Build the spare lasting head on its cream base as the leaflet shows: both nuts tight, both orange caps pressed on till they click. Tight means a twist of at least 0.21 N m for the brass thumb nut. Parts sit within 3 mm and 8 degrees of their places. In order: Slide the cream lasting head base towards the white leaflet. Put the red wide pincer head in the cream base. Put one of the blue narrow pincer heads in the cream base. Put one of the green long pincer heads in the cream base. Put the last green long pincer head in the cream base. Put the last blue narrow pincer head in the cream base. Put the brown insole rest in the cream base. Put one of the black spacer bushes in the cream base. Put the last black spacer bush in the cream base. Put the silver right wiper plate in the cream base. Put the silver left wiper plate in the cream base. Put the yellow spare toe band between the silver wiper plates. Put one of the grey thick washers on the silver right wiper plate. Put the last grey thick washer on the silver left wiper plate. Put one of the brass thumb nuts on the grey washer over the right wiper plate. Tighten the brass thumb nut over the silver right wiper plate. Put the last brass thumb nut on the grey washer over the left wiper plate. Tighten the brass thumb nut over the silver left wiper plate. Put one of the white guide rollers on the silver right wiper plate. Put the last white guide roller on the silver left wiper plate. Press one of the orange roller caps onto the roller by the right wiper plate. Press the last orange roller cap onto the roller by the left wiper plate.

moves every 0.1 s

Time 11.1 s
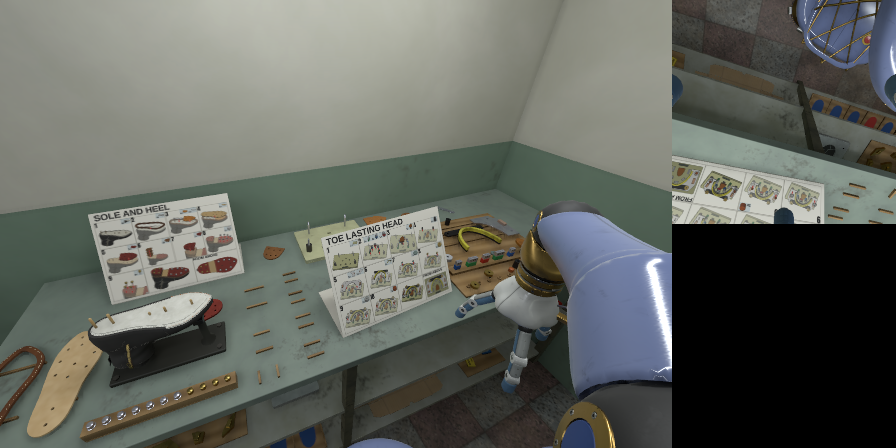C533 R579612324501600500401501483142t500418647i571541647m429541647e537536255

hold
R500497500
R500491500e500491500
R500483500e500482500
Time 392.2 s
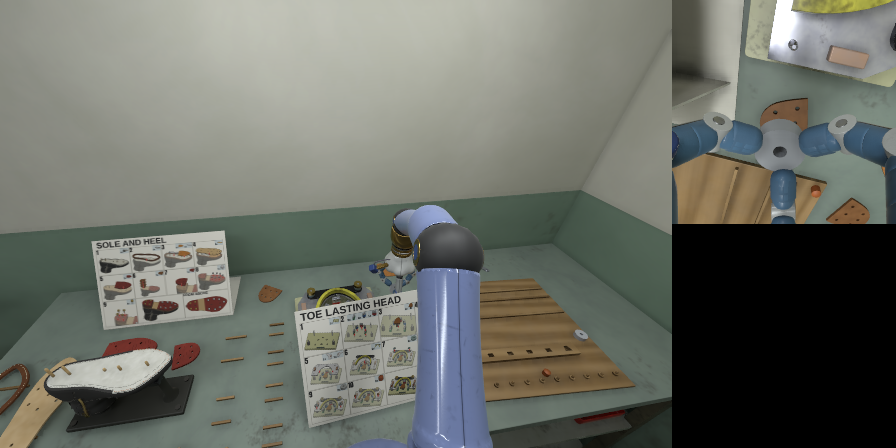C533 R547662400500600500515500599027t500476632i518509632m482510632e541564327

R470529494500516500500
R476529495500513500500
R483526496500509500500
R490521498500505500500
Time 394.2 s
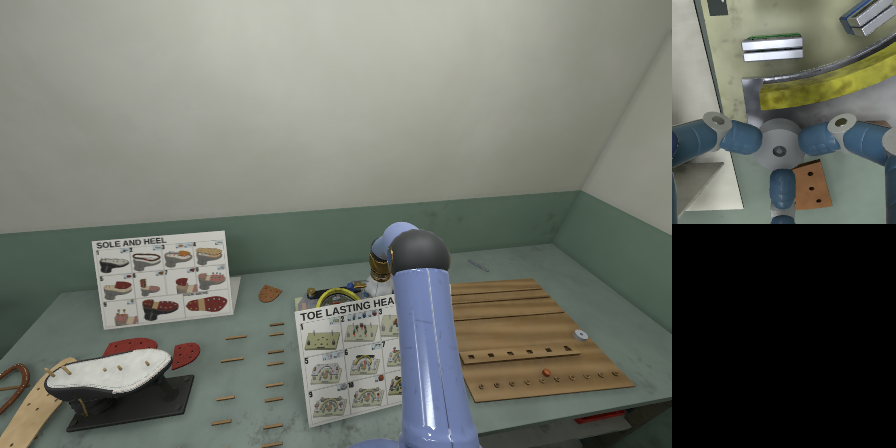C533 R536682398500600500535500594027t500476632i518509632m482509632e535571333

R500505500
R500505500
R500505500
Rt500507496i496494497m505495496
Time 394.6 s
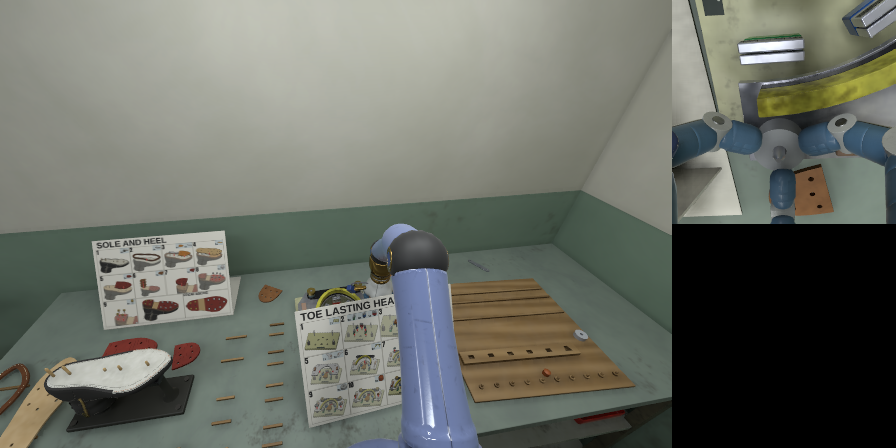C533 R536685398500600500535500594027t500475632i518509632m482509632e534572334

hold
R500500500
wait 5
Rt500504498i498497499m502497499
Rt500499500i499500500m501500500
Ri501500500m499501500
Rt500498500i502501500m498501500
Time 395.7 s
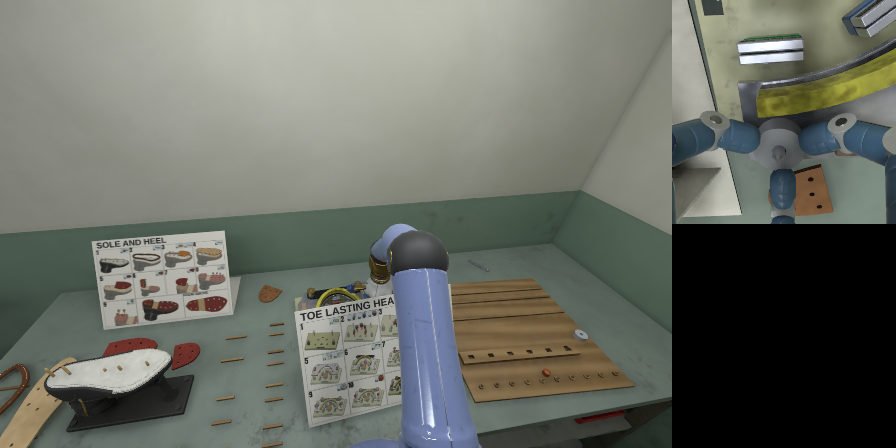C533 R536685398500600500535500594028t500474632i518509632m482510632e534572334

Rt500498500i503501500m497501500
Rt500497500i503502500m497501500
Rt500496500i504502500m496502500
Rt500499500i504503500m496503500
R500496500i503503500
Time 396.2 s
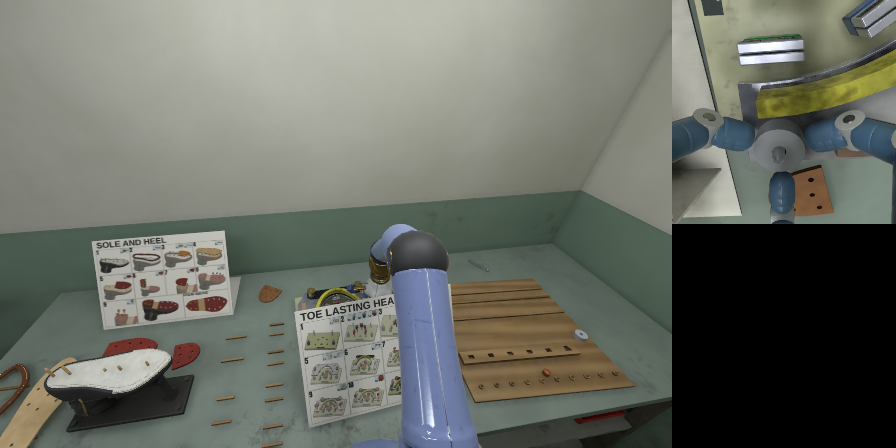C533 R536685398500600500535500594038t500470632i523511632m477512632e534573334

R500489500
R500484499
R500483500m500501500
R500487500t500501500i500501500
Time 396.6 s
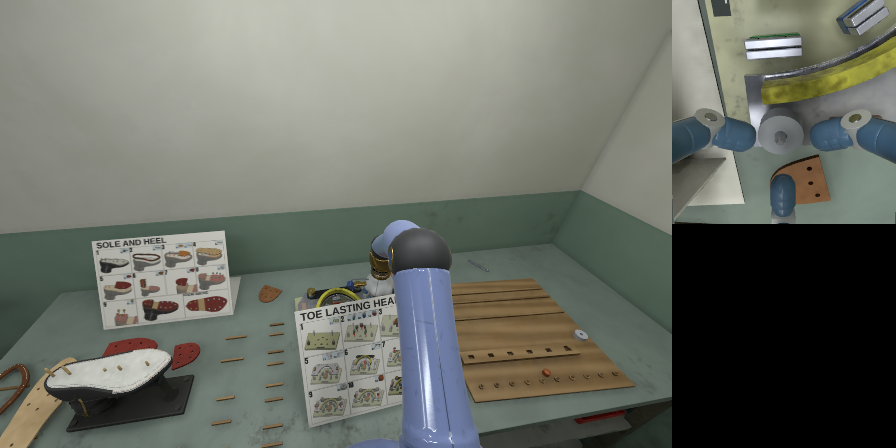C533 R536679398500600500535500594040t500471632i525513632m476513632e534570332

R500493500
hold
hold
hold
B500498500
